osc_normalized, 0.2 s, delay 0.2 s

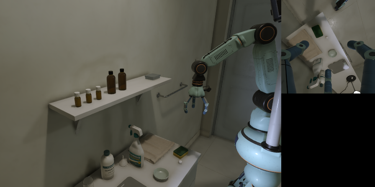R 327 231 376, -2 2 -100, -49 87 2, 100, tips 0 -58 147, 50 29 147, -50 29 147. Camera -11 1194 809, 58 -75 -33, -79 -62 1

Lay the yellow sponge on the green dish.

[0.081, -0.028, -0.283, -0.003, -0.010, 0.103, -0.41, 0.000, 0.000, 0.000, 0.000, 0.000, 0.000, 0.000, 0.000, 0.000]
